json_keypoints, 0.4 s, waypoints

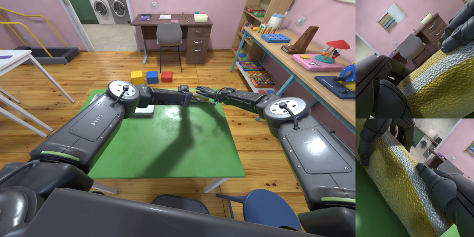R 718 -63 18, 20 28 -94, 75 57 34, 25, tips 46 87 63, 23 120 81, 4 129 85, -15 122 82, -33 103 71. L 725 53 39, 43 6 -90, -89 -13 -43, 62, tips 13 1 104, 18 -73 105, 4 -74 105, -10 -74 102, -23 -74 91. Base. Head 8 52. Camera 128 11 546, 61 9 -78, 15 -99 0
{"right": {"points": [693.6, -97.5, 130.2, 701.2, -76.1, 10.3, 734.8, -50.6, 25.3], "thumb": [46.4, 87.3, 62.7], "index": [22.6, 120.4, 81.5], "middle": [3.8, 128.9, 85.1], "ring": [-14.8, 121.6, 82.0], "little": [-33.3, 103.1, 71.3]}, "left": {"points": [673.8, 45.2, 147.2, 688.9, 47.3, 21.3, 762.0, 58.1, 57.0], "thumb": [13.3, 1.1, 104.0], "index": [17.5, -73.3, 105.4], "middle": [3.7, -73.7, 105.3], "ring": [-10.2, -74.2, 102.2], "little": [-23.4, -74.3, 90.9]}, "base": [0.0, 0.0, 0.000], "head": [0.148, 0.900]}

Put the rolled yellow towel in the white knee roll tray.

{"right": {"points": [676.7, -120.6, 164.1, 683.5, -100.3, 43.9, 718.0, -74.1, 59.0], "thumb": [45.4, 86.8, 64.2], "index": [21.9, 119.6, 82.4], "middle": [3.2, 128.6, 86.1], "ring": [-14.9, 121.5, 82.0], "little": [-33.2, 103.4, 70.9]}, "left": {"points": [674.3, 44.6, 145.4, 696.3, 47.6, 22.9, 755.3, 56.4, 51.6], "thumb": [13.2, -16.6, 104.0], "index": [17.5, -67.4, 105.4], "middle": [3.7, -71.4, 105.3], "ring": [-10.2, -73.3, 102.2], "little": [-23.3, -71.0, 91.9]}, "base": [-0.1, -0.1, 0.000]}
